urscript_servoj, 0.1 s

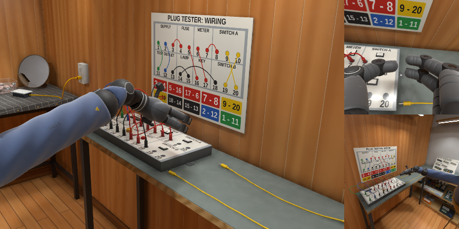R joints 9 29 -31 108 3 -50 122, 833 -175 156, 84 12 -53, 16 -99 4, 13, tips 0 -19 158, 15 17 160, -15 17 160. Torso joints 929. Base. Camera 244 -1148 546, 47 83 -30, 87 -49 1
servoj([0.1563, 0.5054, -0.5448, 1.8910, 0.0468, -0.8642, 2.1218])
rq_move(233)
set_thumb([0.000, -0.019, 0.158])
set_index([0.015, 0.017, 0.160])
set_middle([-0.015, 0.017, 0.160])
set_torso([0.929])
set_base([0.000, 0.000, 0.0000])

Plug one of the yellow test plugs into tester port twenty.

servoj([0.2528, 0.4405, -0.6096, 1.8486, 0.2382, -1.1471, 2.0822])
set_thumb([0.000, -0.019, 0.159])
set_base([0.000, 0.000, 0.0002])
